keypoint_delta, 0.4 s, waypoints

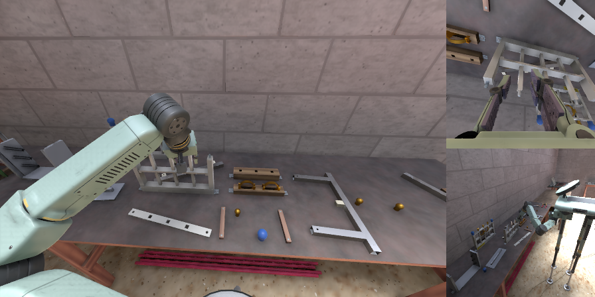R -123 331 406, -4 88 48, -98 5 -17, 38. Base. Head 4 35. Camera 559, 0 57 82, 100 0 0

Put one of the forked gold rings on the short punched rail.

R596486515474514485496521435 B500500500
